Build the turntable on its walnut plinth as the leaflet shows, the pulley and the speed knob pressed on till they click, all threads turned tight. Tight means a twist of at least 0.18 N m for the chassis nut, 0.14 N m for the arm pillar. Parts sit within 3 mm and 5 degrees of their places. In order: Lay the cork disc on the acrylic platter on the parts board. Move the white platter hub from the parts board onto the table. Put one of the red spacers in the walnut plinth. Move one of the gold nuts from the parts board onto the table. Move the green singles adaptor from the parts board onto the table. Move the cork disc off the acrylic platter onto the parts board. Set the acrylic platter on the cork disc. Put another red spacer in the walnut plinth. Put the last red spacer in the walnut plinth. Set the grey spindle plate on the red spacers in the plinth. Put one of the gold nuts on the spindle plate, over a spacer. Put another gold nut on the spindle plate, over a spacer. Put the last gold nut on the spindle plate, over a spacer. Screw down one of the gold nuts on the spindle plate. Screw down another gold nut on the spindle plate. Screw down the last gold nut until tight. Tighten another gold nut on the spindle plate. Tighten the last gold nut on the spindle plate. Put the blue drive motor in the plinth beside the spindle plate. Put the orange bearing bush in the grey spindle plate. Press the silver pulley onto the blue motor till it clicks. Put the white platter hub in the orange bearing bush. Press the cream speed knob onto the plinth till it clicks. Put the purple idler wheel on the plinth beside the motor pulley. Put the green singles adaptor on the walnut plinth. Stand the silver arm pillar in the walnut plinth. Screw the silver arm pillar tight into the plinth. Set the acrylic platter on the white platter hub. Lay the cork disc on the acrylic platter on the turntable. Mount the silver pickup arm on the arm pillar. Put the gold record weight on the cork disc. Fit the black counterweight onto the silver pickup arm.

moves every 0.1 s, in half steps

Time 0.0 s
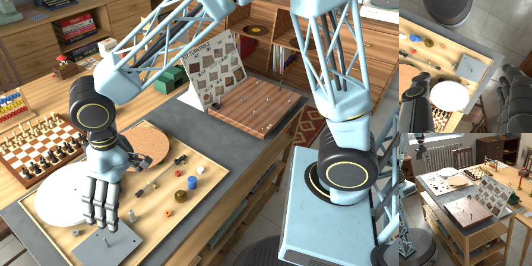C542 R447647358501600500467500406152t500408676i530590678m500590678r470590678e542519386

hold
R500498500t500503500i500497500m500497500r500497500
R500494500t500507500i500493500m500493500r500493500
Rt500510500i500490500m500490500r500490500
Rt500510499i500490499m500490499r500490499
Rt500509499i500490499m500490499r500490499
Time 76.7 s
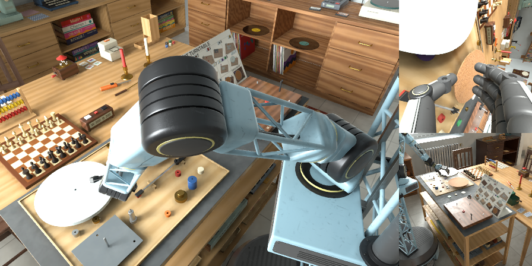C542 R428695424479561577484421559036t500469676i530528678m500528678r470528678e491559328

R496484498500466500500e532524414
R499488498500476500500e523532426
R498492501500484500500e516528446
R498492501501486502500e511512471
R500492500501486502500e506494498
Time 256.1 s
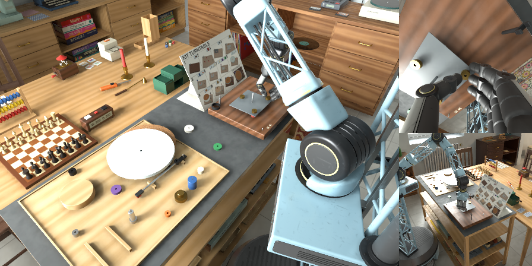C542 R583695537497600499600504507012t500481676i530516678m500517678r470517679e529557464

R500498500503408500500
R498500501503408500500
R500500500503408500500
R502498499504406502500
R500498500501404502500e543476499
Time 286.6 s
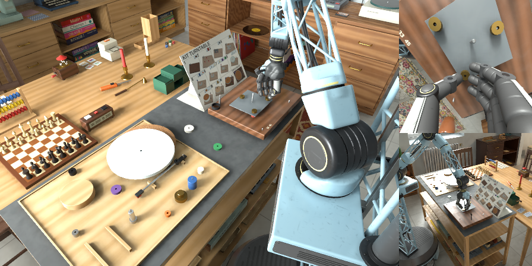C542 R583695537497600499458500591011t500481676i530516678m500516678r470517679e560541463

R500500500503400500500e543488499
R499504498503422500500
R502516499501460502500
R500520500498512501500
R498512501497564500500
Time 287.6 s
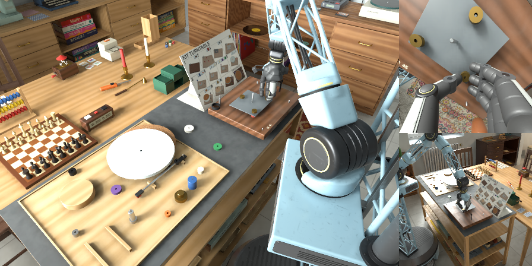C542 R583698537497600499515502599014t500481675i530516678m500519679r470517679e554545465

R499504498497604500500m500498501
R500504500497602500500
R502504499496600498500
R500504497496600498500
R500504497496600498500e447532501
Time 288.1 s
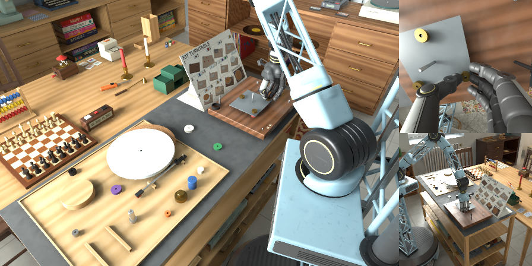C542 R583698537496600499588504548015t500481676i530516678m500519680r470517679e541551465

R500504497497598500500t500500499m500497498
R499506498497592500500
R499504498499560498500m500496497
R498504501499524498500t500501500m500493497
Rt500502500m500491496
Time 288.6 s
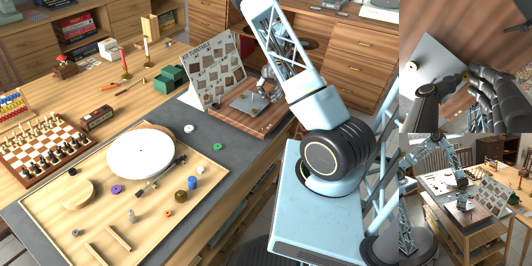C542 R583698537496600498600504497015t500480675i530516678m500518678r470517679e533556465

Rt500503501m500490496
R498502501500506500500
R498504501499536498500
R498506501499572498500
R497506500499590498500t500501499m500503503e456536499
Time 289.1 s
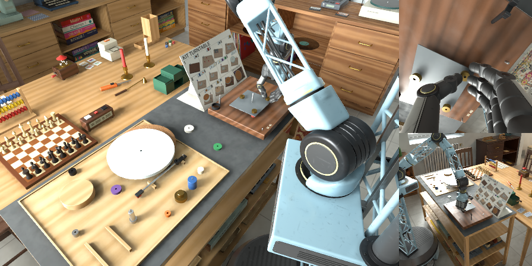C542 R583697537496600499593503464009t500481677i530516678m500514676r470517679e530558465

R497506500497594500500
R496508498496592498500t500500498
R496508498496592498500t500500498m500504503
R496508498497592500500m500505503
R500494500497572500500m500504502e473524498
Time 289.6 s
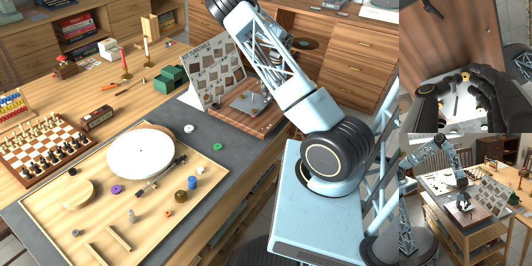C542 R583698537496600499538500407014t500482674i530516678m500519680r470517679e521566464

R501468502500536500500
R500462500500512500500t500500502m500497498
hold
hold
R498500501
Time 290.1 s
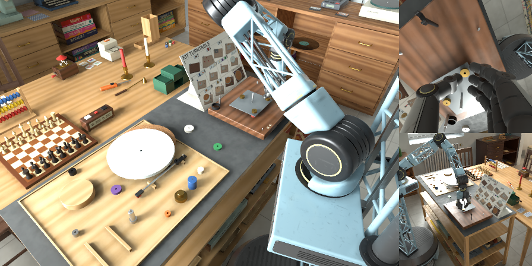C542 R583692537496600499529500404012t500481676i530516678m500517678r470517679e519565462

hold
hold
R500476500t500483500i500542506m500519500r500542506
R500454500t500475492i500608479m500524492r500608478
R500460500t500481487i500600476m500518487
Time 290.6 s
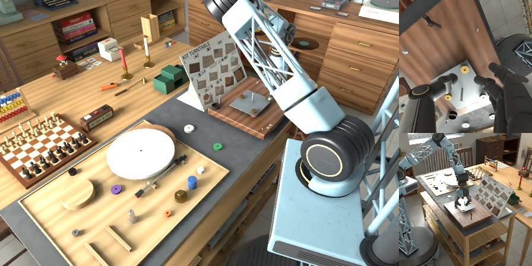C542 R583686537496600499528500404044t500466673i530588679m500533674r470588679e519562461

Rt500493483m500504484r500563472
Rt500503487m500496489
Rt500505493m500492495
Rm500498498
R500500500500494500500t500502500m500496500
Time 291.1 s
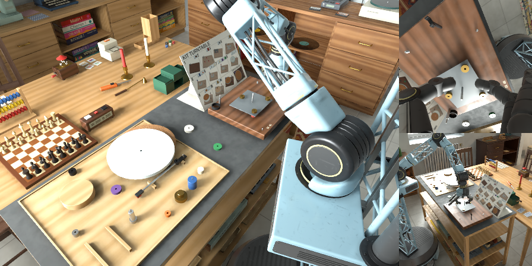C542 R583686537496600499529500404039t500468657i530624657m500530660r470624657e519562460

R500500500499472498500t500499503m500498499
R500500500500448497500t500497505i500498502m500492497r500497502e507492499
R500500500500436497500t500503501i500501499m500498500r500501500
R500500500499434496500t500504499m500500501
R500498500498436497500
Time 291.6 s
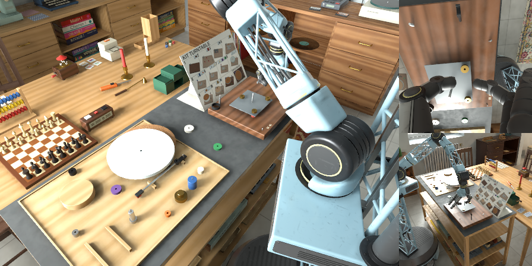C542 R583686537500600497572498430033t500469659i530623659m500526660r470624657e521559460

R500498500500436497500
R500500500500434497500
R502500499500436497500
R500500500500448497500e508486494
R500498500500462497500
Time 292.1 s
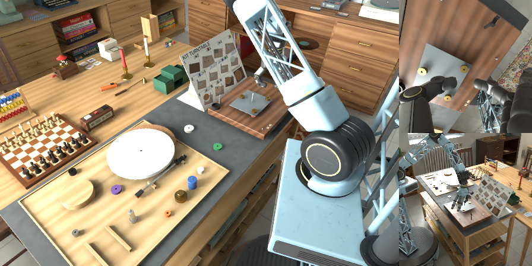C542 R583686537503600498597496475033t500471658i530623659m500527660r470625657e526553458

R500498500500468497500
R500500500502470499500
R502500499500482500500
hold
hold
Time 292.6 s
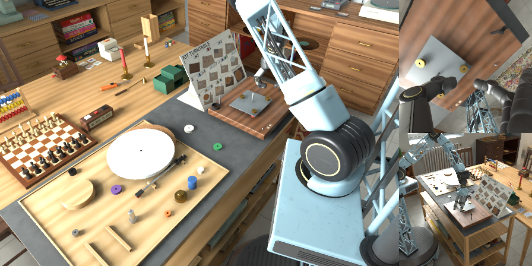C542 R583686537505600499600495495033t500471658i530623659m500527660r470625657e528551458

R498534501
R497566500
R496584501
R497576500502500499500
R499546498
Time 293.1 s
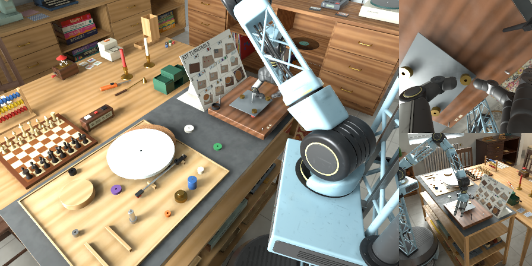C542 R583703537505600499600495495033t500471658i530623659m500527660r470625657e528559464

hold
hold
R499498498
hold
hold
Rt500503500i500502498m500496500
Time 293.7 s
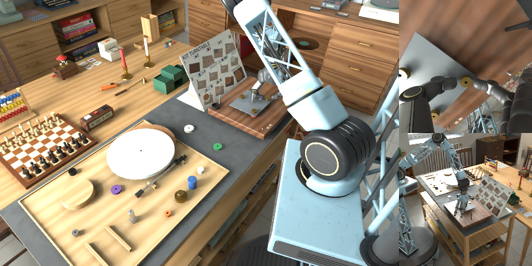C542 R583703537505600499600495495033t500471658i530623659m500527660r470625657e528560465

R500500500t500504500m500495500
Rm500495500
Rt500504500m500495500
Rm500500499
Rt500504499m500501499
Rt500504499
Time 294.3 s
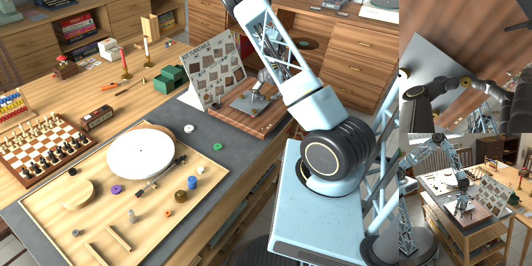C542 R583703537505600499600495495023t500476658i530622660m500523660r470625657e528560465

Rt500504499
Rt500499500
Rt500503497i500501499m500491496r500497503
Rt500508495i500498502m500483492r500493506
Rt500513493i500494505m500478489r500493506
Rt500510495i500492506m500483492r500492506
Rt500512494i500492506m500482491r500492506
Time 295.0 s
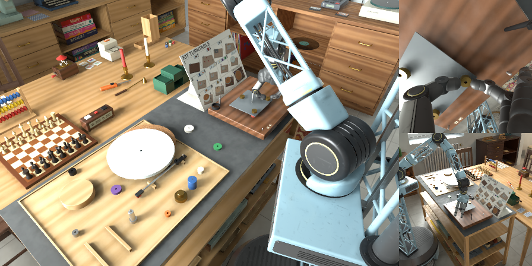C542 R583703537505600499600495495019t500479657i530616664m500521659r470617663e528560465

Ri500494504m500481491r500492506
Rt500513493i500493505m500479490r500492505
Ri500493504r500492505
R500502500500518500500i500494504m500479489r500492505
R500502500500552500500r500492505
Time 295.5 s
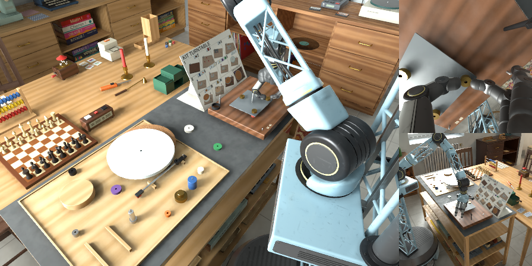C542 R583703537505600499599495490018t500479658i530605672m500520659r470605671e527560465

R499502498500576500500i500496502r500492504e461540502
R499502498500584500500i500498501r500495502
R499504498500586500500
R499504498500586500500i500498501r500497501
R499504498499586498500
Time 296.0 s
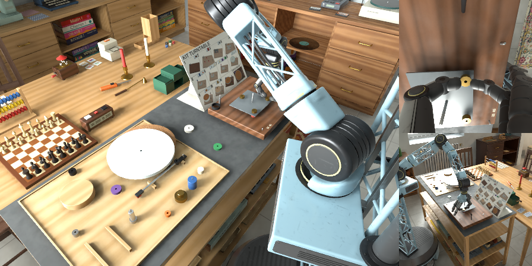C542 R583702537503600496566495425017t500479657i530602673m500520659r470597675e519569465

R498504497499586498500
R498504497500586500500e477536503
R498504497500586500500i500498501
R498504497500568500500
R500506497500536500500
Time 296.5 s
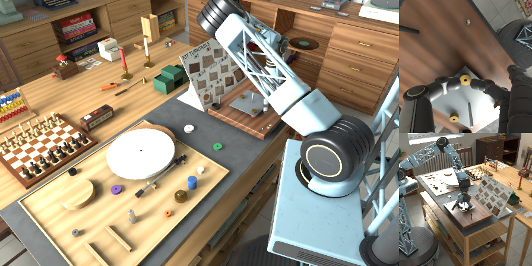C542 R582702537500600495500495400018t500478658i530600675m500520659r470595676e514577466

hold
hold
Rt500511494i500499500m500485492
Rt500504498m500494498
Rt500499500i500501500m500500501
Rm500501500
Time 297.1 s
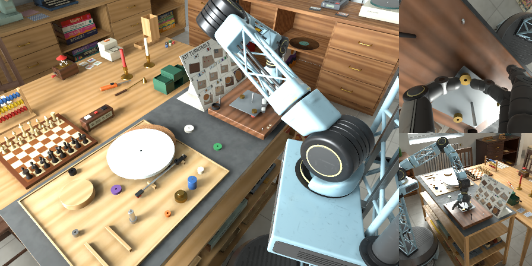C542 R582702537500600495495495400018t500478658i530599675m500519659r470595676e514577466

R503504498t500499500
Rt500499500m500502500
Rt500496500m500504500
Rt500492501i500508495m500507500r500510495
Rt500492501i500516489m500505500r500519489
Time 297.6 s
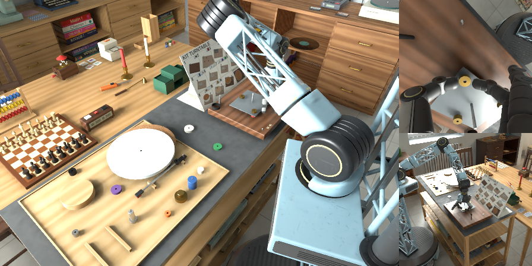C542 R582703537500600495495495400027t500474658i530601674m500524659r470597675e514577466

Rt500495500i500517489r500520488
Rt500499500i500514490m500501501r500518488
Rt500501500i500510492r500511492
Ri500507494r500507494
Rr500503497
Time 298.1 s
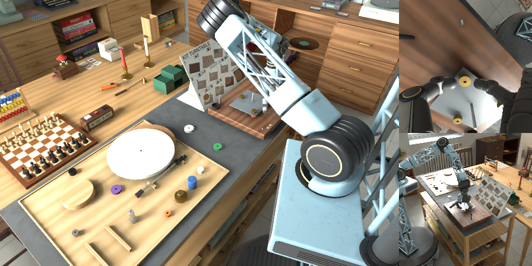C542 R582703537500600495495495400034t500470658i530623659m500527660r470620661e514577466

Rr500505496
Ri500501499r500503497
Rr500504497
R500500500500494500500
R500500500500464500500r500501499
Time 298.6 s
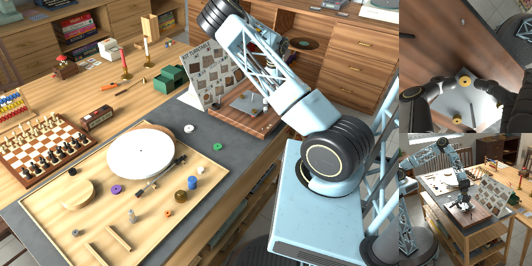C542 R582703537500600495499495400033t500470658i530624657m500527660r470625657e514577466

R500498500500430500500
R502498499500414500500r500501499e513476497
R500498500500410500500
R499502498500410500500r500503497
R501498502500418500500
